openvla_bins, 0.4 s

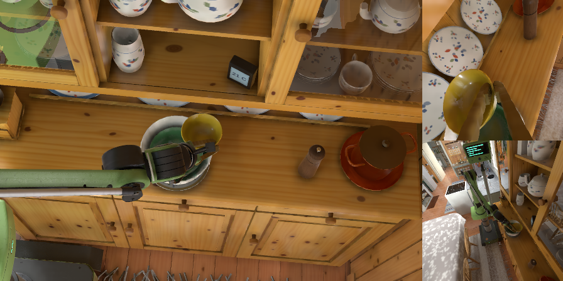R 2 17 1645, 41 -14 90, 50 86 -10, 3. Camera 1727, 5 -38 -92

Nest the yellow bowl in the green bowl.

77 150 165 122 124 110 1
